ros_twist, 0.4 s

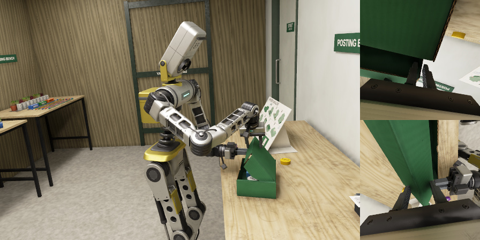R 453 -32 983, 3 38 -93, -100 -7 -6, 49. L 420 41 919, 100 6 1, -6 100 -1, 14. Base. Camera 641 -1360 1476, -38 89 -25, 93 37 -8

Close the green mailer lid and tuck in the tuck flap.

right_twist: {linear: {x: 0.000, y: 0.000, z: 0.000}, angular: {x: 0.00, y: 0.00, z: 0.00}}
right_gripper: {position: 0.048}
left_twist: {linear: {x: -0.050, y: 0.089, z: 0.046}, angular: {x: 0.14, y: 0.92, z: -0.39}}
left_gripper: {position: 0.008}
cmd_vel: {linear: {x: 0.000, y: 0.000}, angular: {z: 0.000}}
